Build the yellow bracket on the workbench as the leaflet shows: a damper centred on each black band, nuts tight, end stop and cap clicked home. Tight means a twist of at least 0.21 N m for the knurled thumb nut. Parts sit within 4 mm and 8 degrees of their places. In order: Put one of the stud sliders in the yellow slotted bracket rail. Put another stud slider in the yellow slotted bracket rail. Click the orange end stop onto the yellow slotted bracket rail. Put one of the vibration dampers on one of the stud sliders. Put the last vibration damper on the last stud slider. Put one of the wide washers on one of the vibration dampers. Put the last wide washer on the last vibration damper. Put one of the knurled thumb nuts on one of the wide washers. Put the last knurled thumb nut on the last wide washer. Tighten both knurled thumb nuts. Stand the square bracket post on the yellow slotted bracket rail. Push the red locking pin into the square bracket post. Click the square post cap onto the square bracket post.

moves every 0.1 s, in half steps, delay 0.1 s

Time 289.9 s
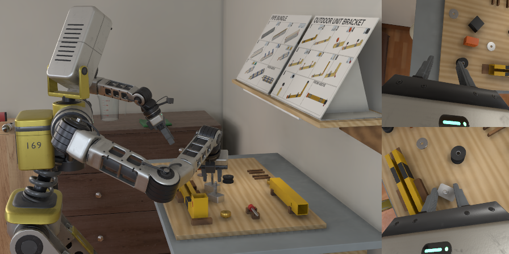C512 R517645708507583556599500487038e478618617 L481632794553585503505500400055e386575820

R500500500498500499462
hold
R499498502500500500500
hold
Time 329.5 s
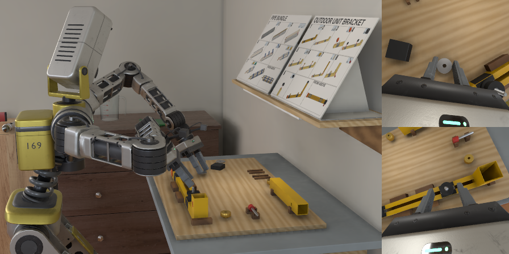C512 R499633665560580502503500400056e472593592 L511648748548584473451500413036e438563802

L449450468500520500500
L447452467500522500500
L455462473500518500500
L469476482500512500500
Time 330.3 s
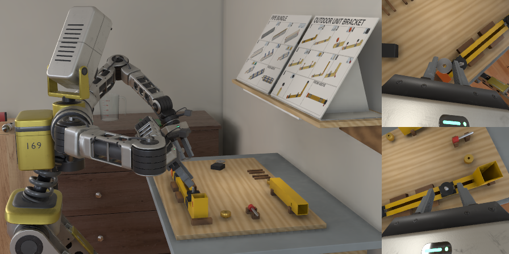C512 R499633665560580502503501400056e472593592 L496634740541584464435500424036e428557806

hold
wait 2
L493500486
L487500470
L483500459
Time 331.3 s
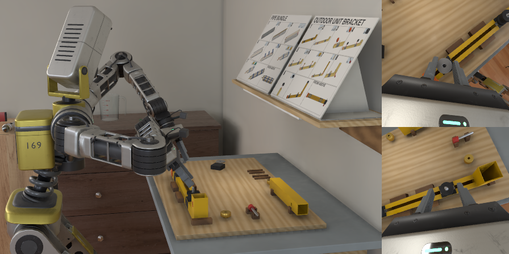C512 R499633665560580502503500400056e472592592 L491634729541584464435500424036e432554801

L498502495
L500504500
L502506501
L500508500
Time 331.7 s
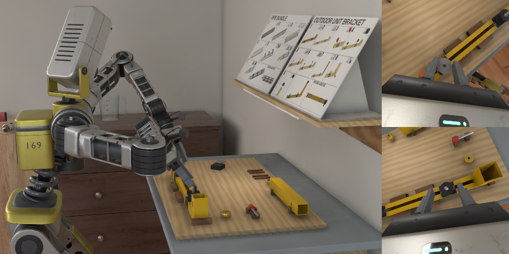C512 R498633665560580502503500400056e472592592 L491635728541584464435500424036e433553800

L500506500
L500504500
hold
hold
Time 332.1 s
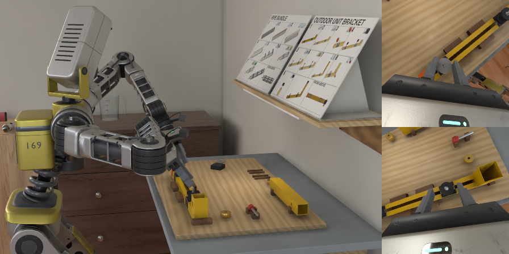C512 R498633665560580502503501400056e472592592 L491636728541584464435500424036e434554800

hold
L500510500
L500520500
L500516500
L498506499500500500518
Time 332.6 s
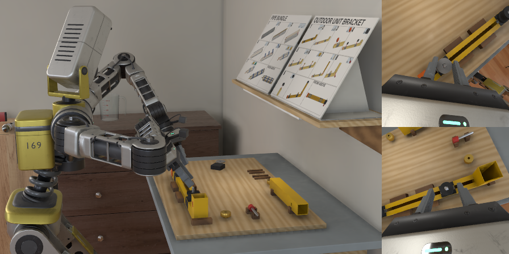C512 R498633665560580502503501400056e472592592 L491638728541584464435500424036e435555800

hold
L500500500
hold
hold
hold
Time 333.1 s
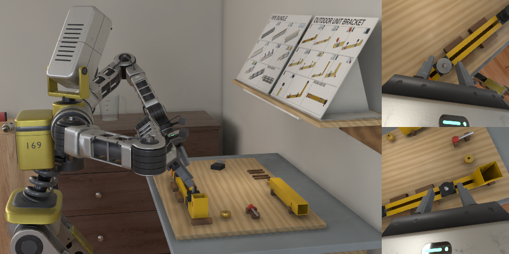C512 R499633665560580502503501400056e472592592 L491639728541584464435500424054e435555800

R500478500 L498484504
R500456500 L496468505
R500452500 L494466504
R500462500 L497472503
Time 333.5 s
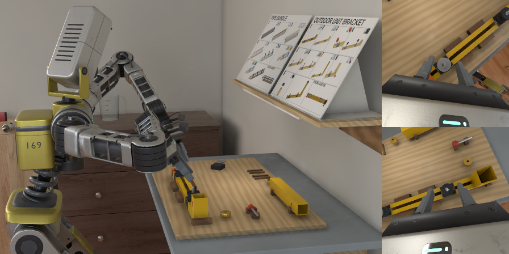C512 R498627665560580502503501400056e472590592 L490635729541584464435500424054e433554800

R500478500 L497482501
hold
L500500500
R502500501
B500500499
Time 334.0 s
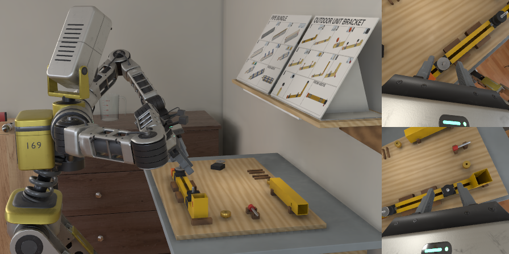C512 R498623665560580502503501400056e472588593 L490632729541584464435500424054e431552801

R500500500 B501500492
B504500478
B506500463
R501502498 B508500449
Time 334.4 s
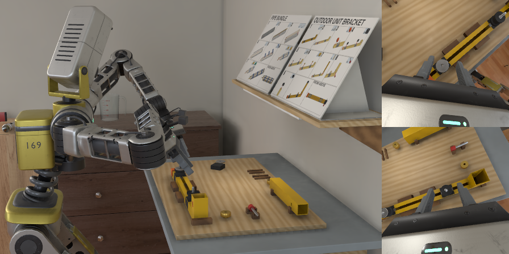C512 R498623662560580500500500400056e470588591 L491632726540584463432500426054e435552800

R499500497 L501500498 B510499439
B511499432
L501500498500502500500 B511499430
B511500430
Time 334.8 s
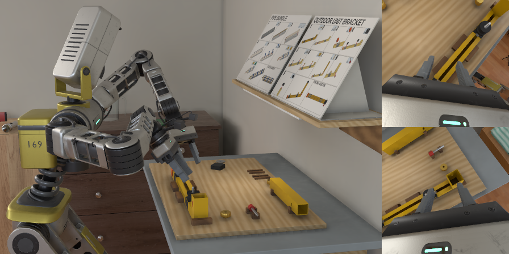C512 R496623644559580490483501402056e455588578 L500632708533584457421500439054e457552791

B511500435
B509499443
B507499455
B505500468
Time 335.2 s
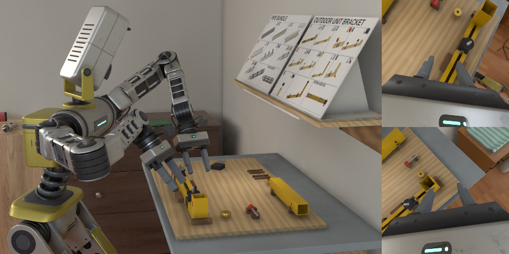C512 R489623625556580479464501407056e436588568 L506632687523584451410500457054e480552776

B503500484
R501500503 L501500503500498500500
hold
hold
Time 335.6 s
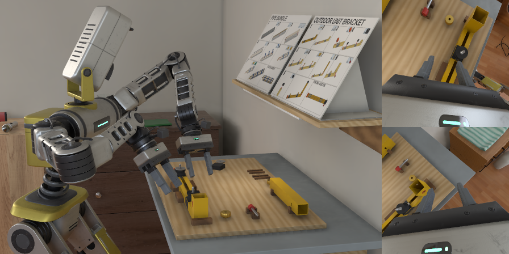C512 R486623619555580475458501409056e430588566 L507632680521584450408500462054e487552771

hold
hold
L504502526500494500500
L510504555500486500500
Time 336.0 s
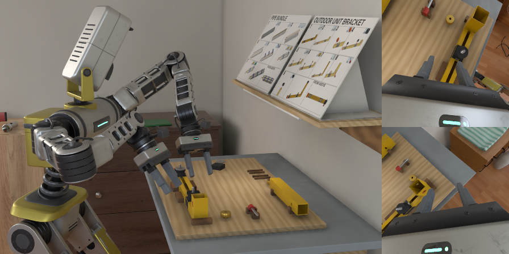C512 R486623619555580475458501409056e430588566 L507632680521584450408500461054e486552771

L517506580498480499500
L521508595499476497500
L520510606499474497500
L519510608499474497500
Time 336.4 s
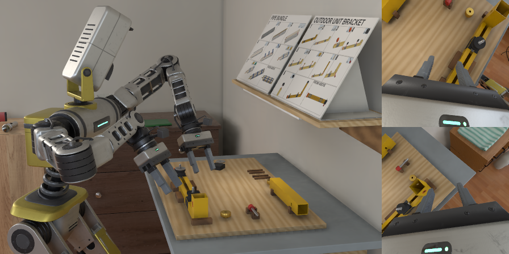C512 R486623619555580475458501409056e430588566 L511633699530583453415501447054e479556785

L519510608500474500500
L520510606500472500500e419616582
L518508596501474498500e420650565
L516508586501478498500e425664539
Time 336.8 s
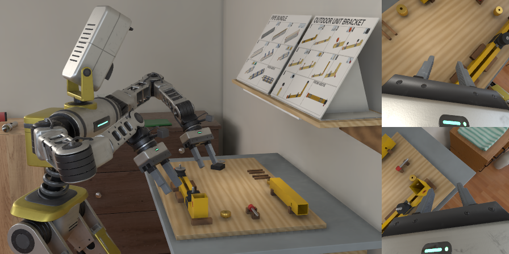C512 R486623619555580475458501409056e430588566 L515635722539582459427500431054e462575806

L518510587501480498500
L519510599500476500500
L519510608500472500500
L520510612503472499500
